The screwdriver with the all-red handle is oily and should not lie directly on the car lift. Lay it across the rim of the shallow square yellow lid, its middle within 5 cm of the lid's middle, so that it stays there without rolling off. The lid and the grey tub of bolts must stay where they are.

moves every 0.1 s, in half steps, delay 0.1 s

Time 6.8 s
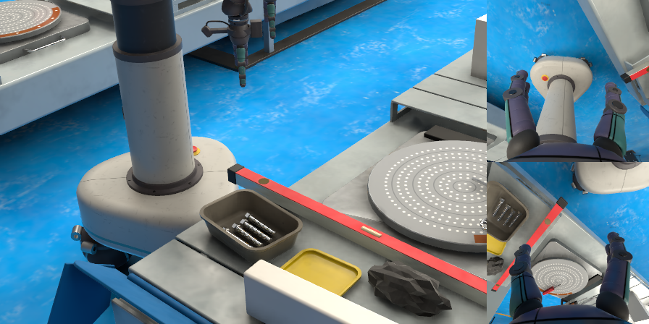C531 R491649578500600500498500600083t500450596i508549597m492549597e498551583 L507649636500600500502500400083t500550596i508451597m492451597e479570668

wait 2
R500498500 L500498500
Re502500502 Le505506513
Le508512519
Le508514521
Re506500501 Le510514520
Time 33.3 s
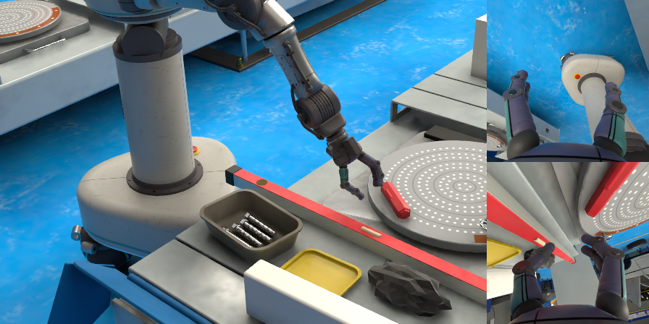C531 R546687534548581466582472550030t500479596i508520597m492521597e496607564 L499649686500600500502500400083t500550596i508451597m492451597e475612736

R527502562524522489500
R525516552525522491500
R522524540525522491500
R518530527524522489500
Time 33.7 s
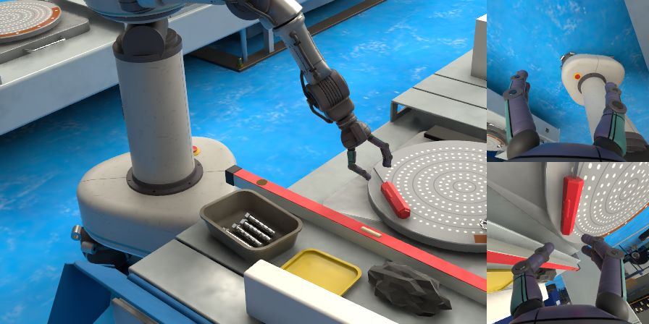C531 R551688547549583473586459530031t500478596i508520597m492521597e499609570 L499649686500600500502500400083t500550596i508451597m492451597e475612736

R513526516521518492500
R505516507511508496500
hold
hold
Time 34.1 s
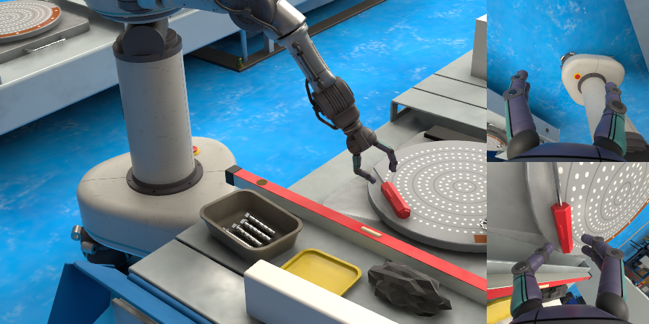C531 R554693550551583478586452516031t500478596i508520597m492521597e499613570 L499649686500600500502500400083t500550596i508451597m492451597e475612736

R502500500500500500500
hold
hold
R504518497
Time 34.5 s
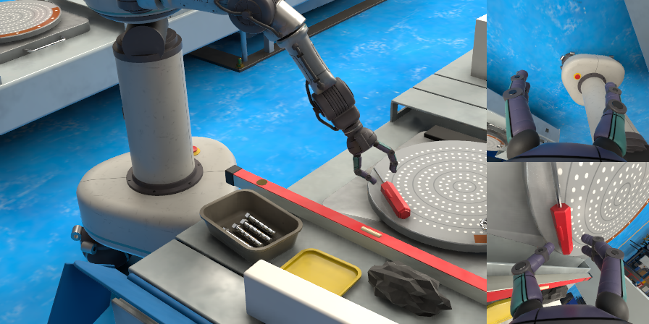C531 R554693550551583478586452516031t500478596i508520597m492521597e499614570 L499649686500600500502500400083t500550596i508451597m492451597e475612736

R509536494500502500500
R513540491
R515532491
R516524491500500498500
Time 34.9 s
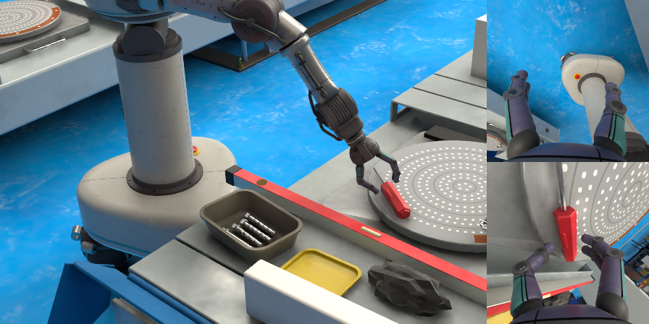C531 R556700548551583478586452515031t500478596i508520597m492521597e499627577 L499649686500600500502500400083t500550596i508451597m492451597e475612736

R514520499
R505514505500500500500
hold
hold
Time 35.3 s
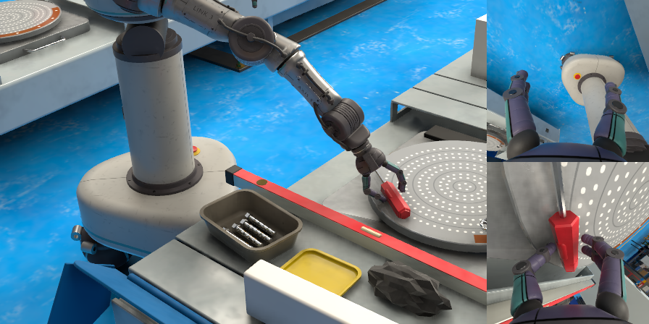C531 R558703548551583477586451515027t500482595i508520597m492521597e496635578 L498649686500600500502500400083t500550596i508451597m492451597e475612736

R500502500500500500500t500499501i500498500m500498500
Rt500503501i500495500m500495500
Ri500495500m500492500
Rt500503501i500494500m500495500
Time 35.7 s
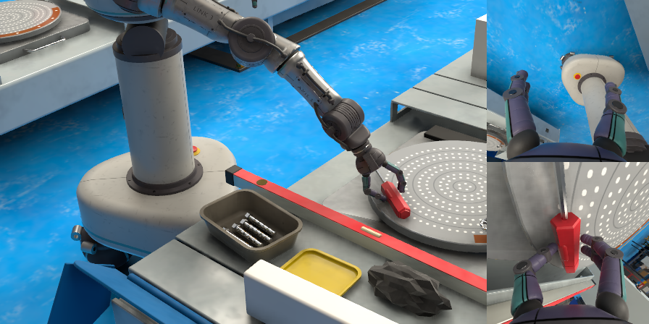C531 R558703548551583478586452516022t500484595i508518597m492518597e496635578 L498649686500600500502500400083t500550596i508451597m492451597e475612736

Rt500499501i500498500m500499500
Rt500507498i500493498m500494498
Rt500514494i500487495m500488496
Rt500519491i500483493m500484494
R499496496
R499478496t500513495i500488496m500489496
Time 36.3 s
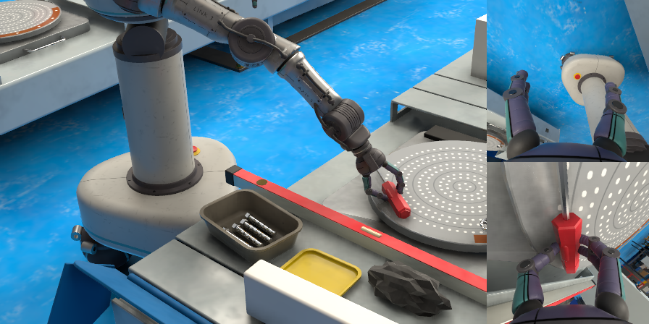C531 R558703548551583477586452515018t500486595i508516597m492515597e496635578 L499649686500600500502500400083t500550596i508451597m492451597e475612736

R498458498
R491446504
R487444509t500515494i500488496m500488496
R492464510t500517492i500486495m500487495
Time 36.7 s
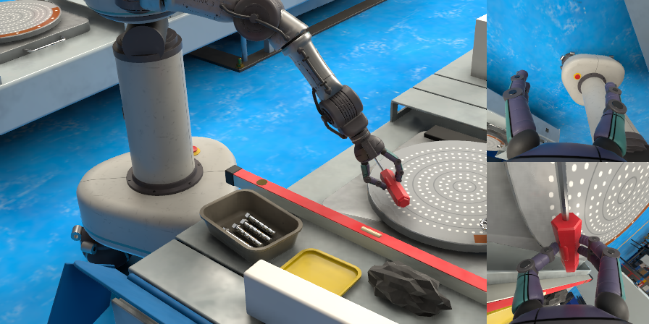C531 R556693548551583477586451515018t500486595i508516597m492515596e501617575 L499649686500600500502500400083t500550596i508451597m492451597e475612736

R497486505t500519491i500485495m500486495
Rt500519490i500484494m500485494
hold
R497496496500502500500
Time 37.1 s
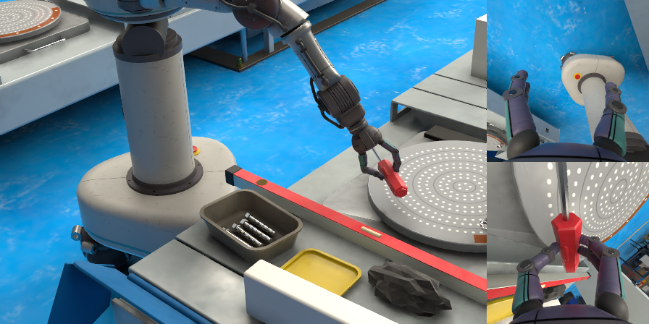C531 R556692549551583477586452515018t500486595i508516597m492515596e501614574 L499649686500600500502500400083t500550596i508451597m492451597e475612736

R486474482498512498500
R474452464496524499500
R461444447498530498500e481438457
R450446433498532498500e468440443
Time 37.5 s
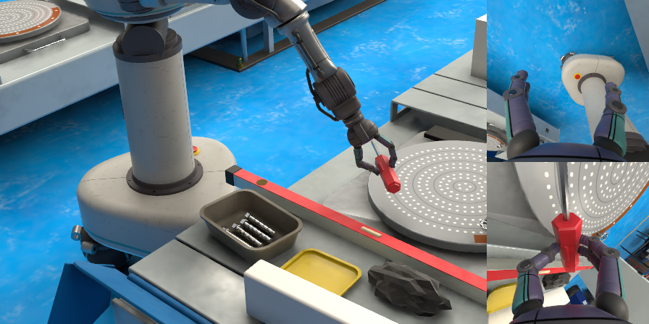C531 R551683542548582469587451504018t500486595i508516597m492515596e499605569 L499649686500600500502500400083t500550596i508451597m492451597e475612736

R440456424496532499500e465452446
R439466420496530499500
R438476416495530497500
R436482415495532497500 L500498500
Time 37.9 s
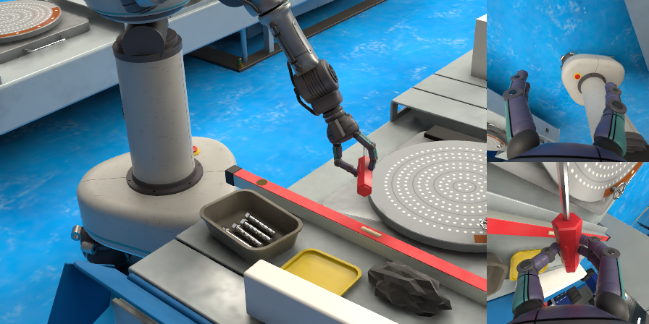C531 R538676525540580456585449485018t500486595i508516597m492515596e491597558 L499649686500600500502500400083t500550596i508451597m492451597e475612736

R436490413496532499500
R436496413496532499500
R438504416496532499500
R441510420496530499500e483524477
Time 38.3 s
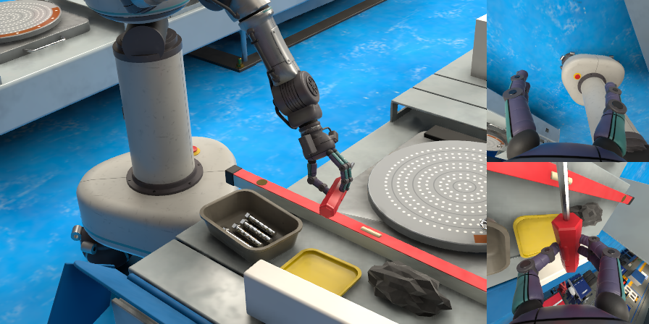C531 R524675506529579446578448467018t500486595i508516597m492515596e486597552 L499649686500600500502500400083t500550596i508451597m492451597e475612736

R449516429495530497500
R455524440495530497500
R467530456496526499500
R478532470498520498500
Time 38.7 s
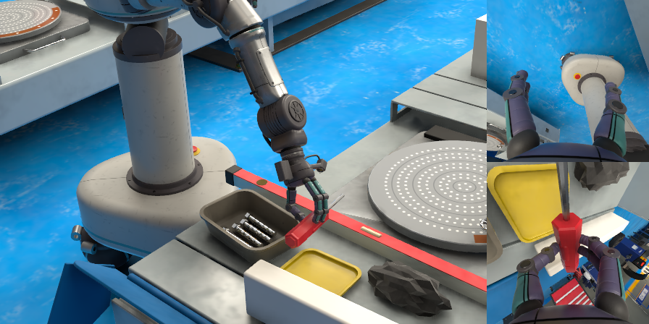C531 R514680493518576438569445453018t500486595i508516597m492515596e484606549 L499649686500600500502500400083t500550596i508451597m492451597e475612736

R489520484498512500500
R497508495500504500500
R500500498
hold
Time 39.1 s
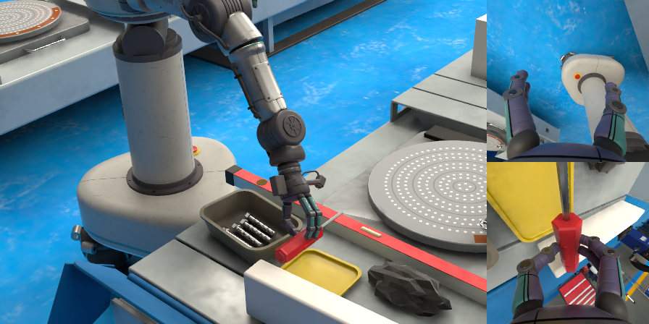C531 R512683491515576437566445449018t500486595i508516597m492515596e483610548 L499649686500600500502500400083t500550596i508451597m492451597e475612736

hold
hold
R500518502501494504500
R498538502504488507500
R498548502506486509500
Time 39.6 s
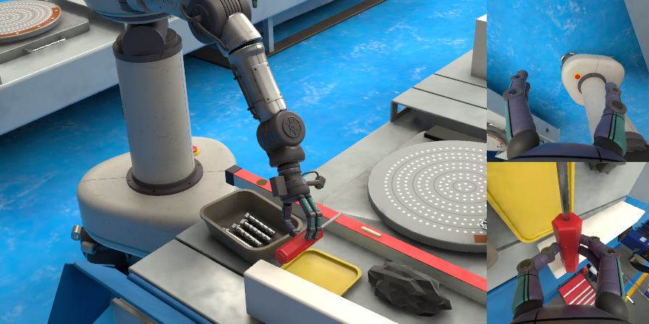C531 R512686491515577438569447451018t500486595i508516597m492515596e483613548 L499649686500600500502500400083t500550596i508451597m492451597e475612736

R498548502506488509500
R498544500506488509500
R498540498505490507500
R500532498503494504500
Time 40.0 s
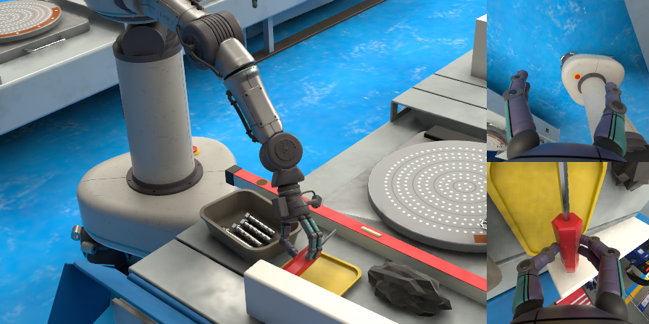C531 R512696491516581443576453455018t500486595i508516597m492515596e478625547 L499649686500600500502500400083t500550596i508451597m492451597e475612736

R498524500
R498516502
R500510500
hold
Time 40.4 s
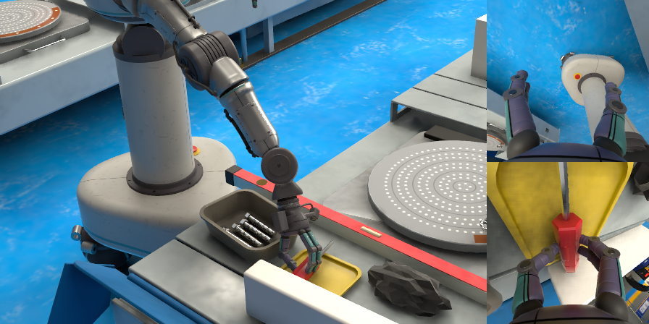C531 R512701491516581444577454456018t500486595i508516597m492515596e477632549 L499649686500600500502500400083t500550596i508451597m492451597e475612736

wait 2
Rt500510496i500492498m500492498
Rt500501500i500499500m500499500
Rt500499500i500501500m500501500
hold
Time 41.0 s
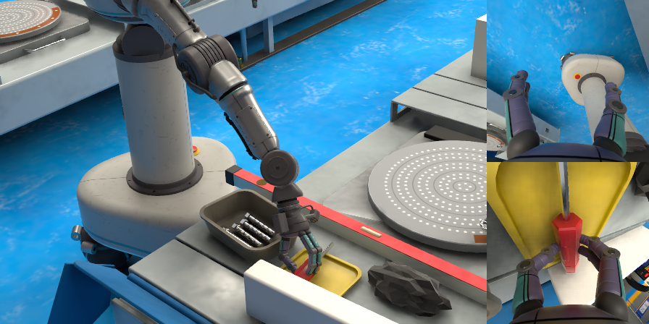C531 R512701491516581444577454456020t500485595i508517597m492517597e477632549 L499649686500600500502500400083t500550596i508451597m492451597e475612736

Rt500500499i500501500m500501500
Rt500499500m500501500
Rt500497500i500503500m500503500
hold
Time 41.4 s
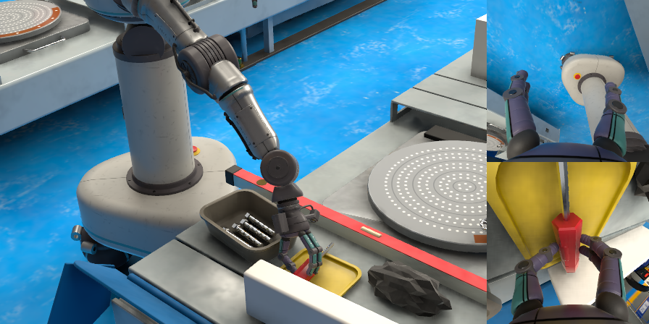C531 R512701491516581444577454456023t500484595i508518597m492518597e477632549 L499649686500600500502500400083t500550596i508451597m492451597e475612736

Ri500502500m500502500
Rt500498501
R501494504t500498501
R500484508
R499466515t500499500
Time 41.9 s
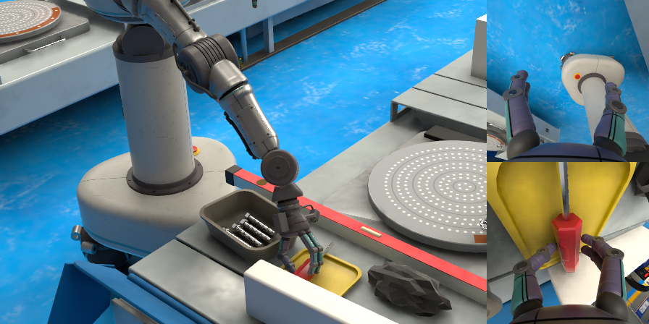C531 R512700492516581444578454456029t500480596i508520597m492520597e478628548 L499649686500600500502500400083t500550596i508451597m492451597e475612736

R495446517t500499500
R493426516t500496500i500503500m500503500e527398503
R492416512t500493500i500506500m500506500e515398505 Le500500502
R493416507t500490500i500509500m500510500
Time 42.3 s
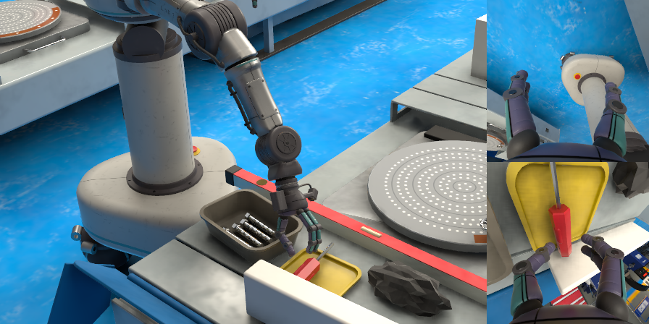C531 R511688495516581444578454456032t500478596i508521597m492521597e483608548 L499649686500600500502500400083t500550596i508451597m492451597e475612736

R495424505t500489500i500511500m500511500
R497446505
R498474502
hold
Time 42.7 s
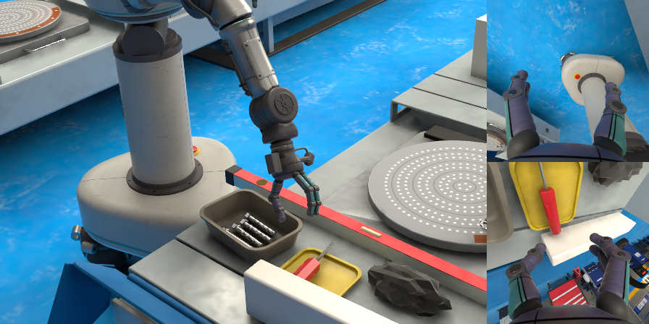C531 R510674496516581444577454456054t500467596i508532597m492532597e480596548 L499649686500600500502500400083t500550596i508451597m492451597e475612736

hold
hold
hold
hold
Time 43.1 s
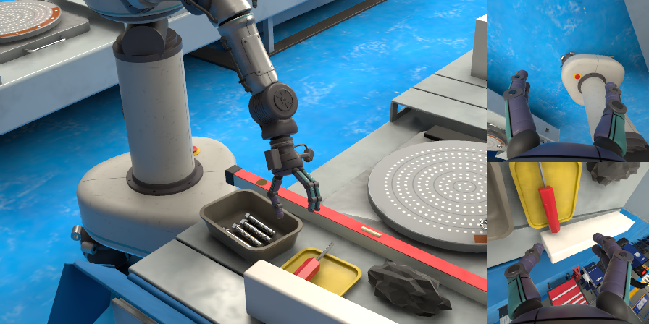C531 R510674496516581444577454456056t500466596i508533597m492533597e480596547 L499649686500600500502500400083t500550596i508451597m492451597e475612736

hold
hold
hold
hold
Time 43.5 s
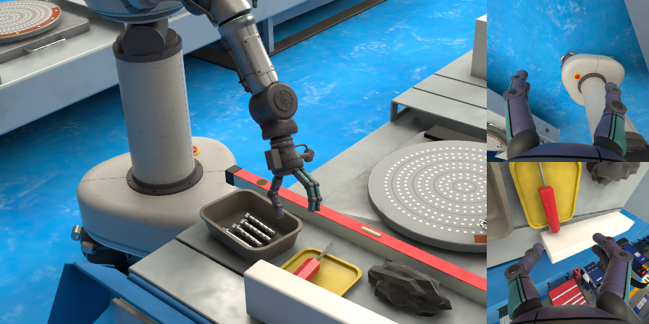C531 R510674496516581444577454456056t500466596i508533597m492533597e480596547 L499649686500600500502500400083t500550596i508451597m492451597e475612736

done
